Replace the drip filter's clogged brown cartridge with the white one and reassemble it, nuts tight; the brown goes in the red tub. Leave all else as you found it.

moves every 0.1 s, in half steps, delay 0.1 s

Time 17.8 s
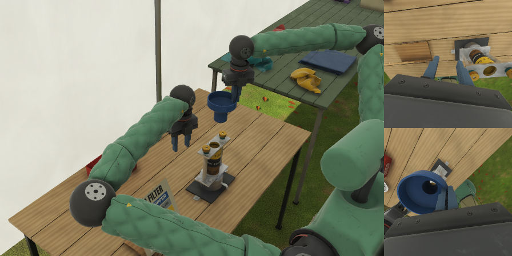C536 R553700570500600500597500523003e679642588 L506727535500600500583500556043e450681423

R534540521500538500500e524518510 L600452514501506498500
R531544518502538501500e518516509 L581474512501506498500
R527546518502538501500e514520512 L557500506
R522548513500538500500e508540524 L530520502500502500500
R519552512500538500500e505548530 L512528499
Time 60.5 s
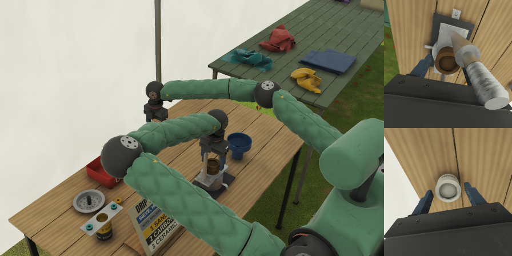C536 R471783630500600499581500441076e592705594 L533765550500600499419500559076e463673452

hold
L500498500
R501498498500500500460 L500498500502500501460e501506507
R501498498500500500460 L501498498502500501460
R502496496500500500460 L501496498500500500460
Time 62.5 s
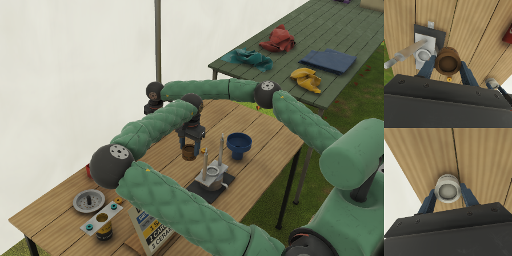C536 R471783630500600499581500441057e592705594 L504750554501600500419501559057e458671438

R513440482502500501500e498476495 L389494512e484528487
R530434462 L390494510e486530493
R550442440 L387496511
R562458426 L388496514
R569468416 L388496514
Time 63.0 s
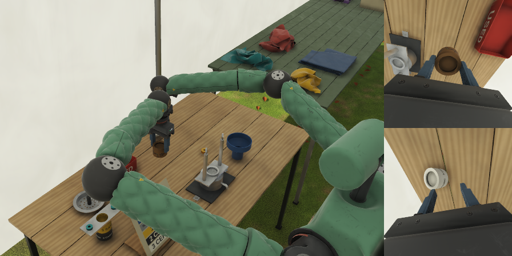C536 R478770621499600501581501441058e601695597 L477749557501600500419501559057e455675433

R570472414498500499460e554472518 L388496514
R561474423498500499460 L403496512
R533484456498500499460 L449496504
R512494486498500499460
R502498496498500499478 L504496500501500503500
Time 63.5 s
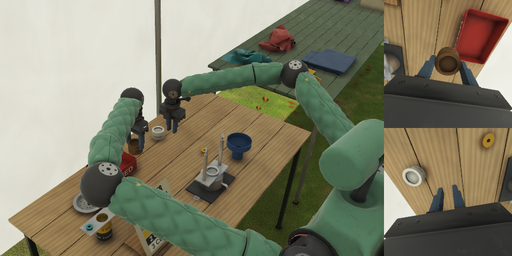C536 R490764605499600501581501441011e617685601 L455749559500600500419500559057e453680433

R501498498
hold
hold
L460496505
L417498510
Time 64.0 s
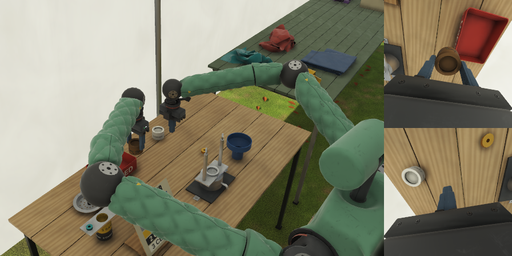C536 R491764605500600500581500441000e616685601 L452749560499600500419499559057e453680433

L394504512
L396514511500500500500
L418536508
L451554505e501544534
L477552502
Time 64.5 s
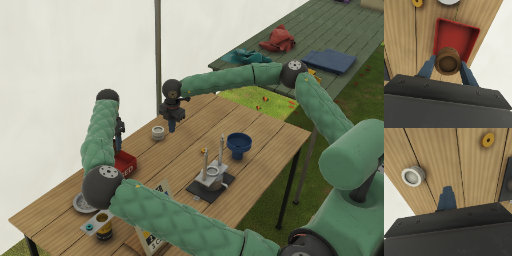C536 R490765605500600500581500441000e616685601 L430757563500600500419501559057e452688438

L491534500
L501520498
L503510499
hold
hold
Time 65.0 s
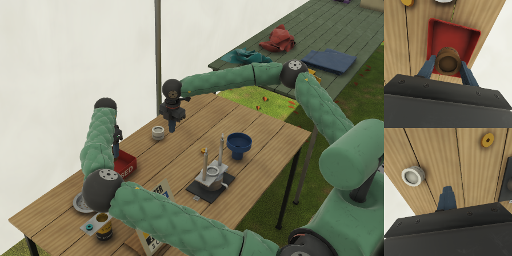C536 R490764605500600500581500441000e616685601 L428763563500600500419500559057e452691438

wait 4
L503496499
hold
hold
R489496517500500500518
R472496538500500500540
R455498558500500500540
R447498570500500500540
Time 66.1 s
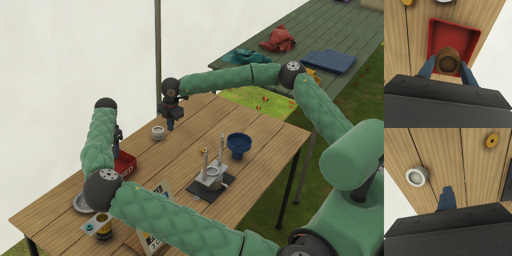C536 R488764609500600500581500441004e613687601 L429763563500600500419500559057e452691439

R446500572502500501540
R450506569502500501532
R464520549
R481532529
R493532514
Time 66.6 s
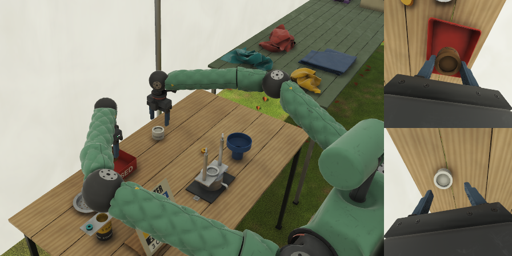C536 R475767626500600499581500441076e599695596 L428763563500600500419500559057e452691439

R499522506e469526487
R502512501e472522488
R503506499 L503494499
hold
hold
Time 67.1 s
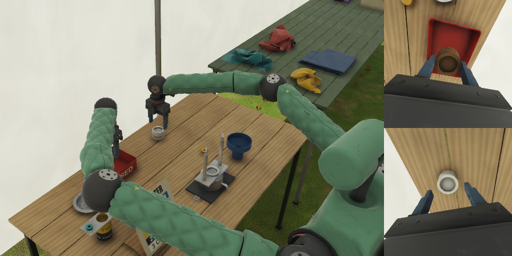C536 R473773627500600500581500442076e596698595 L428763563500600500419500559057e452691438

hold
hold
hold
R504498500
hold
hold
R503496499
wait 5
R503518499
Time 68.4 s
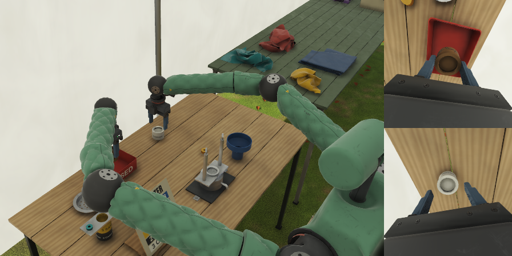C536 R474773628500600500581500442076e596698595 L428763563500600500419500559057e452691438

R501538498
R501542498
R503528499
R503514499
R503508499
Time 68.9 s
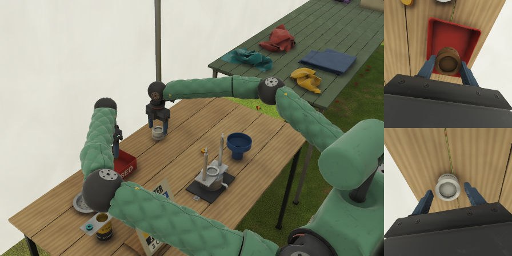C536 R473782628500600500581500441076e596702596 L428763563500600500419500559057e452691438

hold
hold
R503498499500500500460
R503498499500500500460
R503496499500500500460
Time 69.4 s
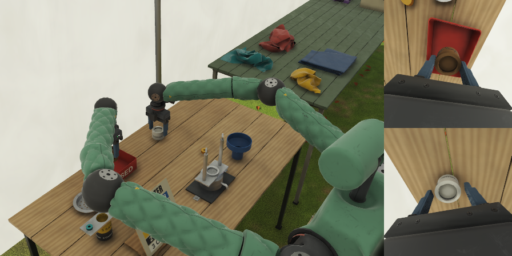C536 R473783628500600500581500442063e595703595 L428763563500600500419500559057e452691438

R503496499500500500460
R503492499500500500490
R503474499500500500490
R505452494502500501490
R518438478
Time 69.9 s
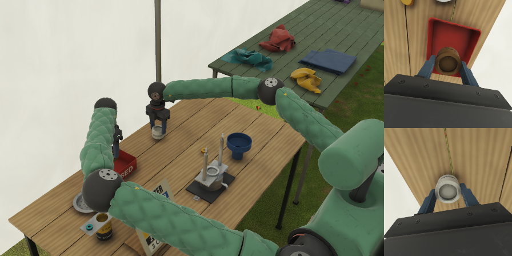C536 R474779627500600500581500442058e596701596 L428763563500600500419500559057e452691438

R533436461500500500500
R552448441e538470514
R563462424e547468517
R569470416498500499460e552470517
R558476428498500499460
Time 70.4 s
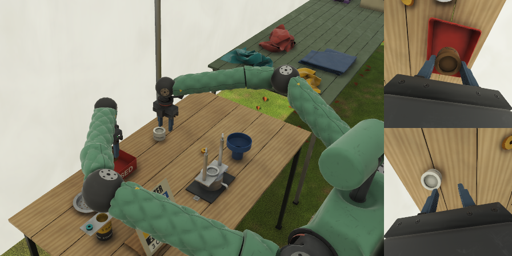C536 R484768614500600501581501442037e608690599 L429763563500600500419500559057e452691438

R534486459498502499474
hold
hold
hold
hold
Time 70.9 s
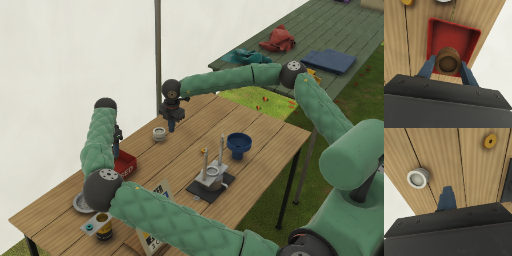C536 R490766607500600500581500441000e616686601 L428763563500600500419500559057e452691439

R499496502500500500526 L504494497
R486496520
R466496541500500500540
R448498564500500500540
R440500575502500501540
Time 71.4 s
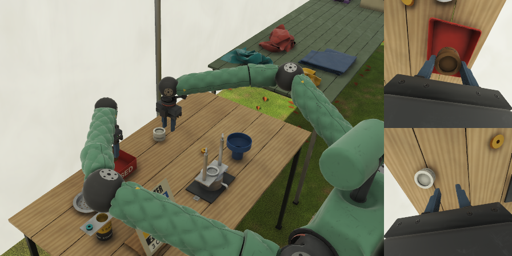C536 R485765612500600500581500441047e612688600 L429763563500600500419500559057e452691439

R447516565
R463530547
R484534523
R497526510
R502518501
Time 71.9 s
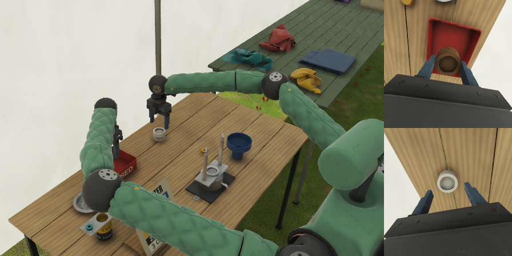C536 R475772625500600500581500441076e599696596 L429763563500600500419500559057e452691438

R503510499
R501504498
hold
hold
hold
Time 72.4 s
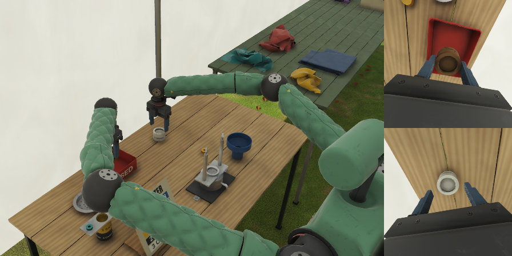C536 R475774625500600500581500441076e598698596 L429763563500600500419500559057e452691438

hold
hold
R503496499
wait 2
R504518500e476522490
R504538500
R504542500
R502530501
R503518499
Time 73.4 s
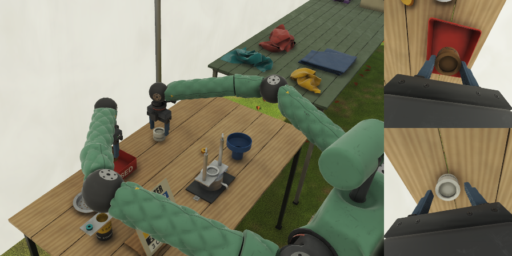C536 R475782625500600500581500441076e598700596 L428763563500600500419500559057e452691438

R503508499
hold
hold
R503496499500500500460
R503498499500500500460
R503498499500500500460
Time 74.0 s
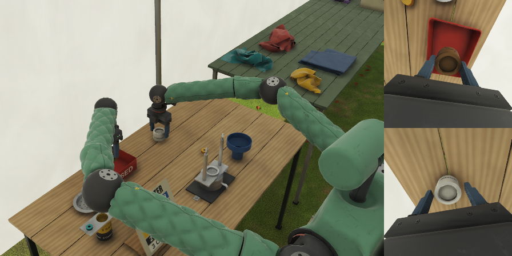C536 R475784625500600500581500441072e597702596 L429763563500600500419500559057e452691438

R503496499500500500460
R503496499500500500490
R501496498500500500490
R501492498500500500490
R504474497
R507452495
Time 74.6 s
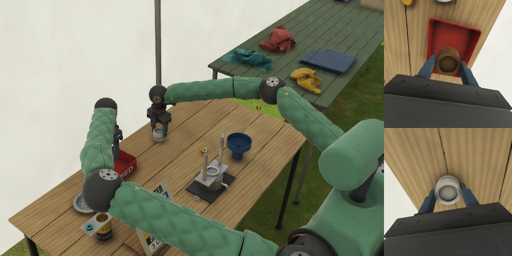C536 R475784625500600500581500441057e597701596 L429763563500600500419500559057e452691438

R520434479
R534432459
R550442440
R562454426e548468515
R568462418e553470515
